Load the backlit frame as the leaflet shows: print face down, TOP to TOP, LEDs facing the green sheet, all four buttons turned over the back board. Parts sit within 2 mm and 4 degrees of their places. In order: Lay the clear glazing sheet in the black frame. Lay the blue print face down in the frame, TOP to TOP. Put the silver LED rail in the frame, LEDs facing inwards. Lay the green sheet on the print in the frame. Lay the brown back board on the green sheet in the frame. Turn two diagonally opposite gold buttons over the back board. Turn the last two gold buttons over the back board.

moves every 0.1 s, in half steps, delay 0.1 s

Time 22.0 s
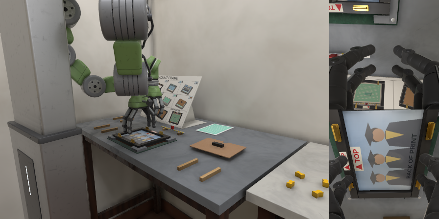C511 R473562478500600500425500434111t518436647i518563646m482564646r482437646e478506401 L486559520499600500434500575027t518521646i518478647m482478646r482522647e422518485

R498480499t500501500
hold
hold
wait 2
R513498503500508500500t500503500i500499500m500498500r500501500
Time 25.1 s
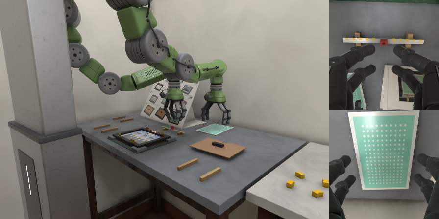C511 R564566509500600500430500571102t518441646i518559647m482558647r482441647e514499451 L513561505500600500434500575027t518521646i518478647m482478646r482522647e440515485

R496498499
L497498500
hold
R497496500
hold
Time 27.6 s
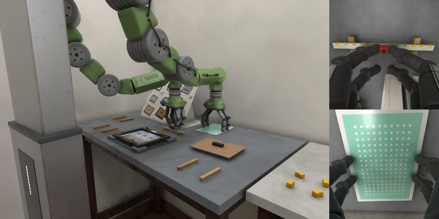C511 R564575510500600500430500571094t518445647i518555646m482555646r482443646e514501452 L513570505500600500434500575012t518513647i518486647m482488647r482513647e439517485

Lt500481491i500525487m500524487r500478488
R497500497 L498496499t500485493i500521490m500514493r500486493
R497494497 L498494499i500520491r500487494
R497480497 L498486499t500486494i500519492m500512495r500488495
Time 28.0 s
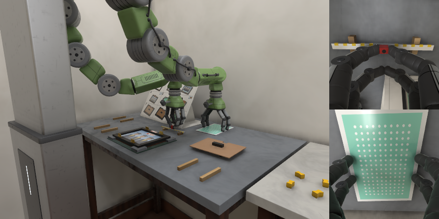C511 R564575510500600500430500571094t518445647i518555646m482555646r482443646e514501452 L513570505500600500434500575008t518511646i518487646m482496643r482507643e439517485

R498462499 L497478500i500518492m500511495r500489495
R498448499 L496468499t500487494i500517492
R496442499 L496462499t500488495i500516493m500509496r500491496
R496452499 L498466499t500489496i500515494m500508497r500492497
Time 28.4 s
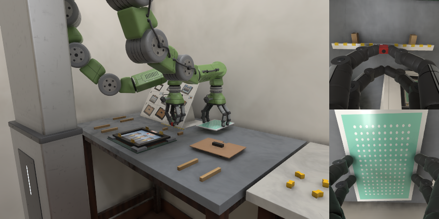C511 R564567509500600500430500571094t518445647i518555647m482554647r482443646e513500451 L513565505500600500434500575009t518511646i518487646m482496643r482507643e440516485

R497466500 L498478499t500490496i500514495m500507497r500493497
R498484499 L497490500t500491496i500512495m500506497r500494497
Lt500492496i500511496m500504498r500496498
R498498499 L498498499t500493497i500509497m500502499r500497499
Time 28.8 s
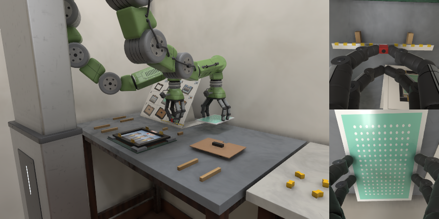C511 R564561509500600500430500571094t518445647i518555647m482554647r482443646e513498451 L513561505500600500434500575009t518511646i518486646m482495644r482507644e440515485

Lt500494497i500508497r500498499
hold
hold
L483496492t500493498i500511496m500504499r500496499
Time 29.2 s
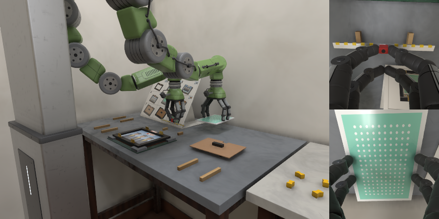C511 R564561509500600500430500571094t518445647i518555647m482554647r482443646e513498451 L513561505500600500434500575010t518511646i518486647m482495644r482508644e440515485

L467496484t500492497i500512495m500505498r500494498
L438496468i500513494m500506497
L417494456i500511496m500504498r500495498
L405496449t500493498i500509497m500503499r500497499
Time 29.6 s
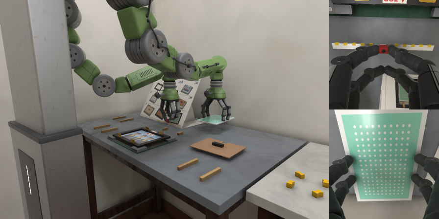C511 R564562510499600500430500571094t518445647i518555647m482554647r482443646e513498451 L505561500500600500434500576009t518511646i518486646m482495644r482508644e434517483

L408502451t500494497i500508497m500502499r500498499
L431516465i500507497m500501499r500499499
L458528479t500495498i500506498m500500499r500501500
L480530489t500496499
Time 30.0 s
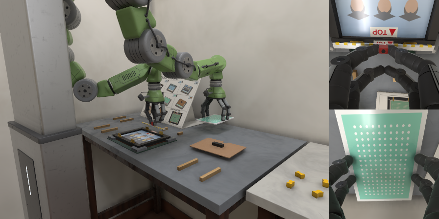C511 R564561509500600500430500571094t518445647i518555647m482554647r482443646e513498451 L489562492501600500434500575010t518511646i518485646m482494644r482508644e417521477

L494522495t500493497i500511495m500504498r500496498
L498510499t500491497i500513495m500506498r500493498
Lt500491496
Lr500494498
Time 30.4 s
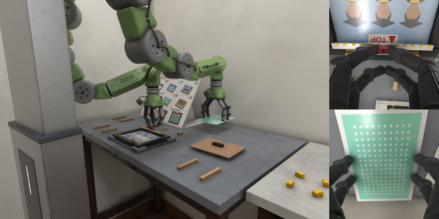C511 R564561510500600500430500571094t518445647i518555647m482554647r482443646e513498451 L488566491500600500434500575009t518511646i518486646m482495644r482507644e414523477

Lt500492497i500511496r500495498
L498500499t500494498i500509497m500502499r500498499
L500502500t500495498i500508498
L500504500i500507498m500501500r500499500
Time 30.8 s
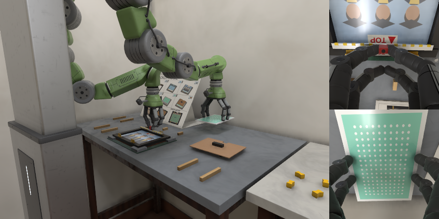C511 R564561510500600500430500571094t518445647i518555647m482554647r482443646e513498451 L488566491500600500434500575010t518511647i518485646m482495644r482508644e414523477

L498508499t500496498i500506498m500500501r500501500
L498512499m500499500
L498514499i500505498m500499500r500501500
L498512499t500497499
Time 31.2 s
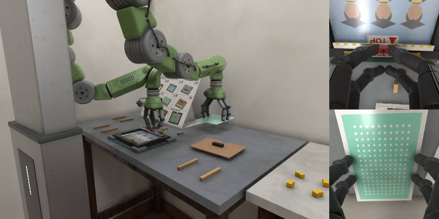C511 R564561510500600500430500571094t518445647i518555647m482554647r482443646e513498451 L488569491500600500434500576010t518511646i518485647m482494644r482509645e414523477

L498510499t500495498i500508497m500502499r500498499
L498506499t500496498i500507498
Lt500498500i500502500m500501500r500499500
Lt500501500i500499500m500499500r500501500
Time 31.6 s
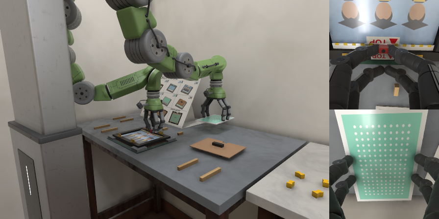C511 R564561510500600500430500571094t518445647i518555647m482554647r482443646e513498451 L488570491500600500434500576012t518513647i518485647m482494644r482509645e414524477

Lt500501500i500498500m500498500r500502500
Lt500502500i500497500m500497500r500503500
Lt500503500i500497500m500496501r500504501
Lt500507500i500494500m500492501r500507501
Lt500508500i500492500m500490502r500508502
Lt500505500i500494500m500490501r500507501
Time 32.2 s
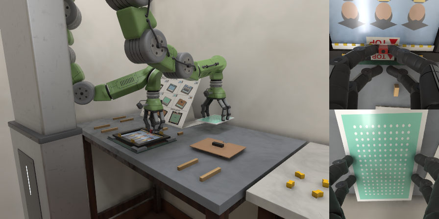C511 R564561510500600500430500571094t518445647i518555647m482554647r482443646e513498451 L488571491500600500434500575018t518516647i518482647m482490645r482513645e414524477

Li500497500m500493501r500505501
hold
L497492500
L497484500r500501500
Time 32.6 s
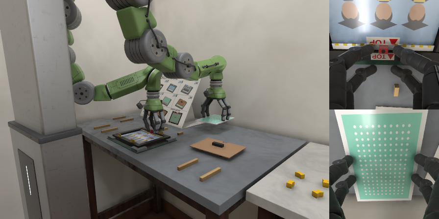C511 R564561510500600500430500571094t518445647i518555647m482554647r482443646e513498451 L488571491500600500434500575029t518521647i518476647m482480646r482520646e414524477

L498466499i500501500r500501500
L500454500i500503500
L498454499
L498464499i500502500
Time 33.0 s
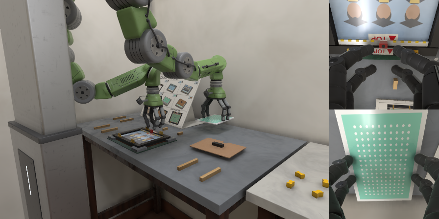C511 R564561510500600500430500571094t518445647i518555647m482554647r482443646e513498451 L488564491500600500434500575028t518521647i518477647m482480646r482521646e415522477

L498480499
hold
hold
hold
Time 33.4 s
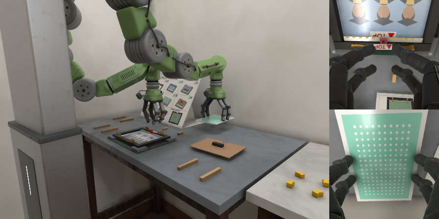C511 R564561510500600500430500571094t518445647i518555647m482554647r482443646e513498451 L488560491500600500434500575026t518521647i518479647m482480646r482521646e416521477

hold
R489494486500492500500 L491498514
R475492470500482500500 L481498533
R453492449500468500500 L467496563
R432490435500456500500 L455494587
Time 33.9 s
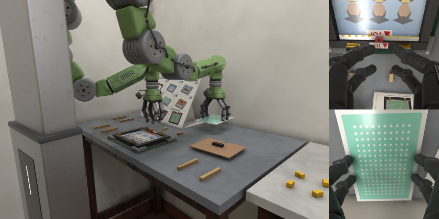C511 R561561506500600500424500565094t518445647i518555647m482554647r482443646e509501445 L486560496500600500434500575026t518521647i518479647m482480646r482521646e414520478

R408492433500448500500e427522431 L450494601
R390492442500444500500 L449496598
R379496456499442502500 L461498577
R373500467497444500500 L475500550
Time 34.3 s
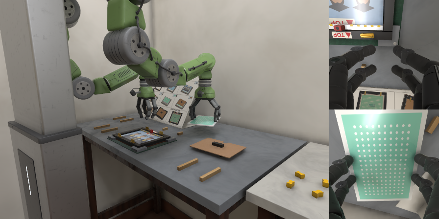C511 R542559493500600501405500532094t518445647i518554647m482554647r482443646e492506430 L476559516500600499434501575026t518521647i518479647m482480646r482521646e411519480

R369500471497444500500 L490498525
R369500471499444502500
R367500470500444503500
R367500470499444502500
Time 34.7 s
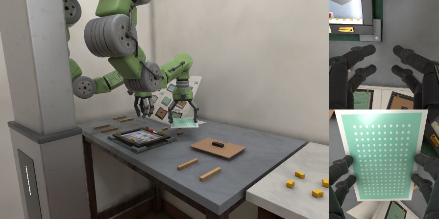C511 R515559486501600500400501492094t518445647i518554647m482554647r482443646e480507415 L474559520500600500434500575026t518521647i518479647m482480646r482521646e412518480

R366500469499444502500
R369500471499444502500e487488443 Le500502500
R375506473500448503500
R386510475499452504500
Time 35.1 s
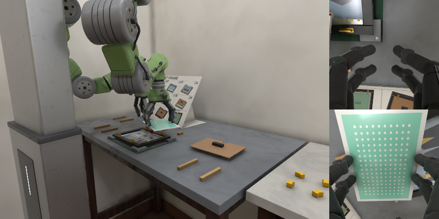C511 R492559481501600500409501458094t518445647i518554647m482554647r482443646e477506405 L474559520500600500434500575026t518521647i518479647m482480646r482521646e412518480

R414520479497464503500
R442526486499476502500
R469528493500488503500
R487520497
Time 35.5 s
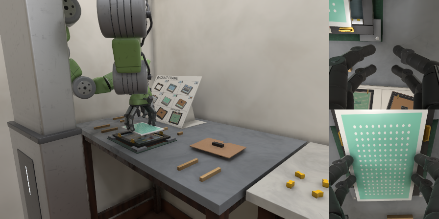C511 R473563476501600500424500435094t518445647i518554647m482554647r482443646e478507400 L474559520500600500434500575026t518521647i518479647m482480646r482521646e412519480

R496512499
hold
hold
hold
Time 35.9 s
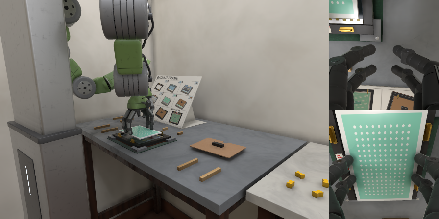C511 R472566476499600500424499434094t518445647i518554647m482554647r482443646e478507400 L474559520500600500434500575026t518521647i518479647m482480646r482521646e412519480

hold
hold
R501500498
L500500497
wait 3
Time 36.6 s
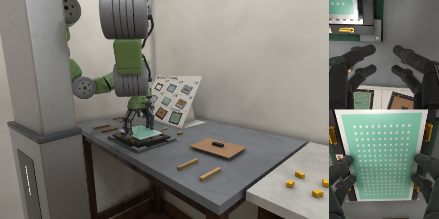C511 R472566476499600500424499435094t518445647i518554647m482554647r482443646e478507400 L474559520500600500434500575026t518521647i518479647m482480646r482521646e412519480

R497502497
R497504497
R496510499
R497514500
R497518500
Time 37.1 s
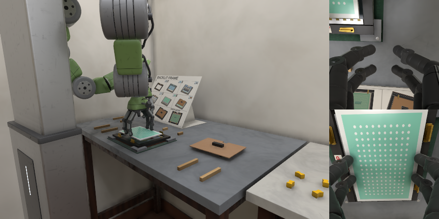C511 R472568476499600500424499435094t518445647i518554647m482554647r482443646e478508400 L474559520500600500434500575026t518521647i518479647m482480646r482521646e412519480

R498518499
R498512499
R498508499t500532497i500451491m500451491
Rt500525499i500462496m500462496r500541496 L498498499
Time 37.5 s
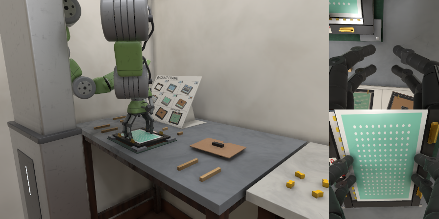C511 R472571476499600500424499434094t518445647i518554647m482554647r482443646e478509400 L474559520500600500434500575026t518521647i518479647m482480646r482521646e412519480

Rt500510500i500484501m500484501r500518501
Rt500499500i500501500m500501500r500502501
Rt500498500i500503500m500503500r500500501
Rt500498500
Rt500498500i500504500m500504500
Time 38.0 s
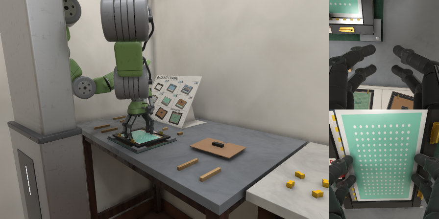C511 R472571476499600500424499434095t518444647i518555647m482555647r482443647e478509400 L474559520500600500434500575026t518521647i518479647m482480646r482521646e412519480

R498494499
R498484499i500504500m500504500
R500464497
R500450497i500500499m500500499
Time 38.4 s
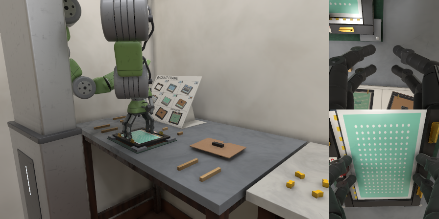C511 R472569476499600500424499434100t518442647i518558647m482558647r482443647e478508400 L474559520500600500434500575026t518521647i518479647m482480646r482521646e412519480

R498452499i500499500m500499500
R497462500
R498480499i500499500m500499500
Rt500501500
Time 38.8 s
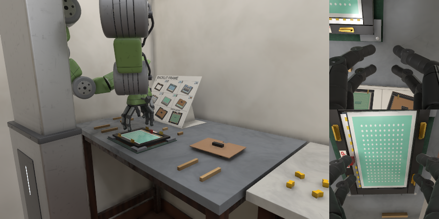C511 R472560476499600500424500435100t518442647i518558647m482558647r482443647e478506400 L474559520500600500434500575026t518521647i518479647m482480646r482521646e412519480

hold
hold
R498498499 B499500499
B492502489
B481505472
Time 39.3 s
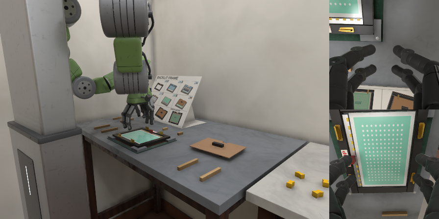C511 R472560476499600500424499435098t518443647i518557647m482557647r482443647e477506399 L474559520500600500435500576026t518521647i518479647m482480646r482521646e411519480

B471508457
R491498492501498498500 B469508455
B475506465
B487503483
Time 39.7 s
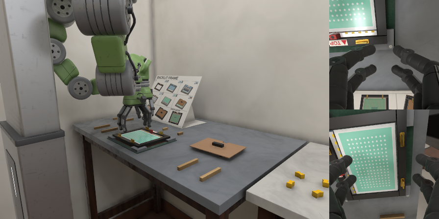C511 R467560464500600500418500443098t518443647i518557647m482557647r482443647e463506386 L474559507500600500444500583026t518521647i518479647m482480646r482521646e407519474

hold
hold
hold
hold
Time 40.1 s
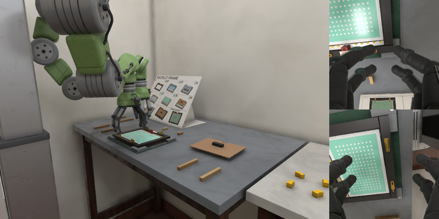C511 R466560463500600500417499444098t518443647i518557646m482557647r482443647e463506387 L474559506500600500445500583026t518521647i518479647m482480646r482521646e408519475

hold
hold
hold
R500500500
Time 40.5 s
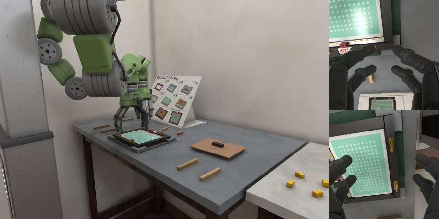C511 R466560462500600500417500444098t518443647i518557646m482557647r482443647e463506386 L474559505500600500445500584026t518521647i518479647m482480646r482521646e407519474

L505502504
hold
R508500499t500505500i500494500m500494500r500504500 L502500501500496500500t500495500i500505500m500504500r500495500
R519500492500498500500t500510500i500488500m500489500r500510500 L499498502500486500500
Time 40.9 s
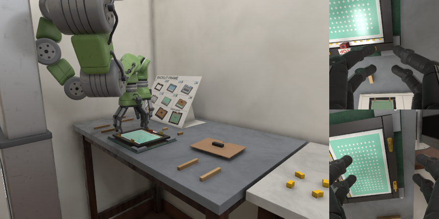C511 R466560463500600500417500444098t518443647i518557646m482557647r482443647e463506386 L474559506500600500445500583026t518521647i518479647m482480646r482521646e407519475

R543498486t500511500i500488500m500488500r500510500 L499498507500472500500t500495500i500505500m500504500
R572498478500496500500t500508500i500488500m500488500r500510500 L504498514500454500500t500497499i500505499m500504499r500496499
R595498474500494500500t500505500i500488500m500488500r500511500 L509500520500438500500t500491497i500513496m500512496r500488496
R611498474501492498500t500504500i500488500m500488500r500511500 L510500526500430500500t500498500i500502500m500501500r500498500
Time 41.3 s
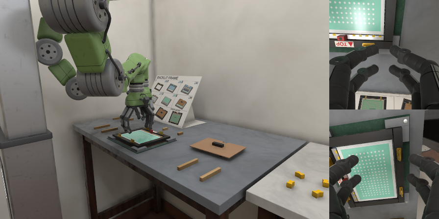C511 R475560460499600500418499443075t518454647i518545646m482545646r482453647e461505385 L475559508500600500430500571015t518515647i518484647m482484646r482516646e409519475

R618498472500492497500t500505500i500488500m500488500r500511500 L510500526500426500500t500502501i500498501r500502501
R619498470500492497500t500507500i500488500m500488500r500512500 L508500525500426500500i500494502
R619498470500492497500t500511500i500489500m500489500r500512500 L508498525502426501500
R620498469500492497500t500512500i500495500m500495500r500512500 L508498525503424500500m500499501
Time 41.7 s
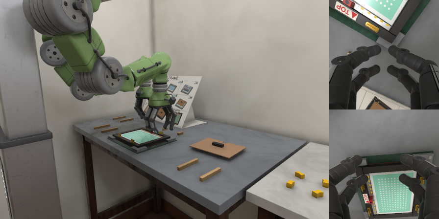C511 R499560455499600500421499439055t518460647i518531647m482531647r482465647e459504390 L477559513500600499404500526012t518514647i518486646m482486646r482514646e413520478

R620496469500492497500t500512500i500496500m500495500r500506499 L508498525501426498500
R618496469500492497500t500503499i500495499m500495499r500506498 L508500522500432500500
R619496470500492497500t500511496i500480494m500480494r500519493 L506500518500446500500
R619496470498492499500t500504500i500499500m500499500r500501500 L504498511500462500500
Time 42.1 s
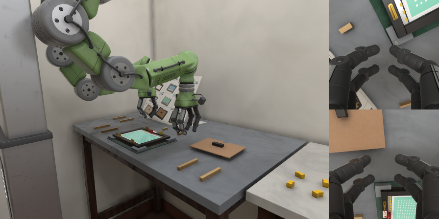C511 R527559448499600501425499434034t518473646i518523646m482522646r482477646e470503401 L479559519499600500405499469014t518515647i518485647m482485647r482515646e417521482

R609498473498492499500t500510498i500491497m500491497r500509497 L501498506501478498500
R591502476498494496500t500499502i500510503m500509503r500491503
R565506483t500498501i500507502m500507502
R536510490500498497500
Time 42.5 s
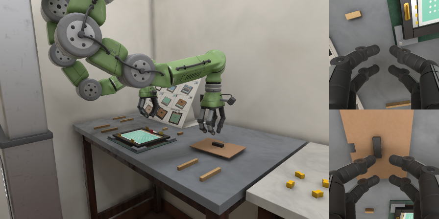C511 R547560444498600500428499430019t518481645i518515644m482515644r482484644e481501406 L480559520500600500410500456014t518515647i518485647m482485647r482515646e417521482

R513510497
R503508500
R497506500
hold
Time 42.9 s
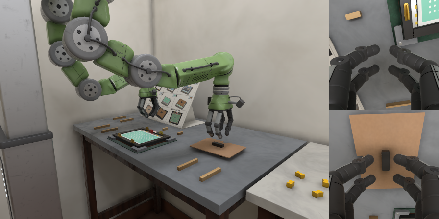C511 R552562442499600500429499430030t518477646i518523647m482523647r482477646e484502407 L480559520500600500410500457014t518515647i518485647m482485647r482515646e417521482

hold
hold
R498504499
R498512499
R496524499
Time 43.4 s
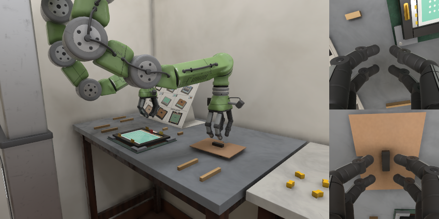C511 R552563443499600500429499430030t518477646i518523647m482523647r482477646e484502407 L480559520500600500410500457014t518515647i518485647m482485647r482515646e417521482

R496532499
R496530499
R498524499
R498514499
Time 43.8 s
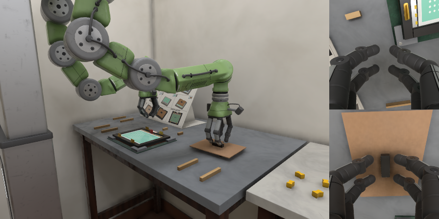C511 R552569442499600500429499430030t518477646i518523647m482523647r482477646e484504407 L480559520500600500410500457014t518515647i518485647m482485647r482515646e417521482

R498508499
hold
hold
Rt500502500i500497500m500497500r500502500
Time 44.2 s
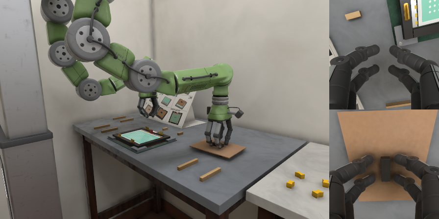C511 R552571442499600500429499430030t518477646i518523647m482523647r482477646e484505407 L480559520500600500410500457014t518515647i518485647m482485647r482515646e417521482

Rt500508500i500492500m500492500r500508500
Rt500504500i500497500m500497500r500503500
Rt500508497i500488496m500488496r500512496
Rt500501500i500498500m500498500r500501500
Rt500503501i500496501m500496501r500503501
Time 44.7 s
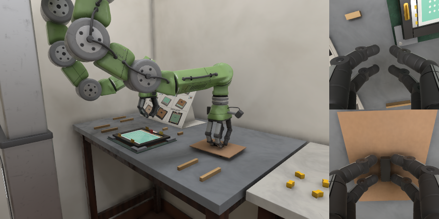C511 R552571442499600500429499430015t518484645i518515645m482515645r482485645e484505407 L480559520500600500410500457014t518515647i518485647m482485647r482515646e417521482

Rt500502500i500496499m500495499r500504499
Rt500514494i500479490m500479490r500521491
Rt500523487i500467479m500467479r500533480
Rt500524486i500466478m500466478r500535479
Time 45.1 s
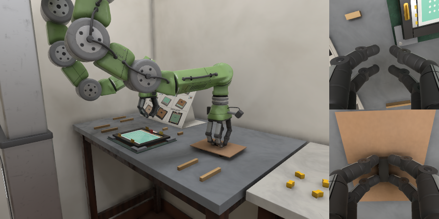C511 R552571442499600500429499430010t518486645i518512645m482512645r482486645e484505407 L480559520500600500410500457014t518515647i518485647m482485647r482515646e417521482

R497498500
R497494500i500467480m500467480
R497486500
R498470499e500486500
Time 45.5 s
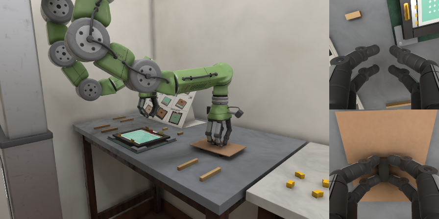C511 R552570442500600500429500430010t518487645i518512644m482512645r482487645e484505407 L480559520500600500410500457014t518515647i518485647m482485647r482515646e417521482

R498458499e500478500 Le500498500
R498458499
R496466499
R497480500
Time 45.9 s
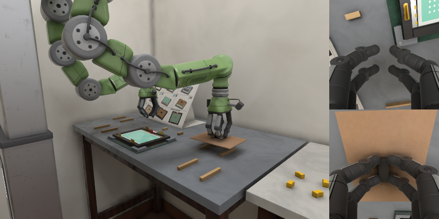C511 R552563442500600500429500430010t518487645i518512644m482512645r482487645e483501406 L480559520500600500410500457014t518515647i518485647m482485647r482515646e417521482

hold
hold
hold
R483498505
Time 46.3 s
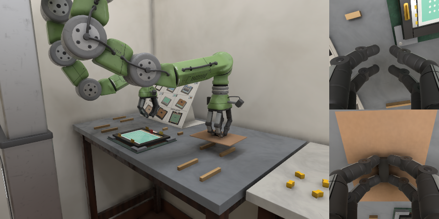C511 R552562443500600500429500430010t518487645i518512644m482512645r482487645e484501407 L480559520500600500410500457014t518515647i518485647m482485647r482515646e417521482

R466498514
R437496527
R413496538500502500500 L497498500
R394496548
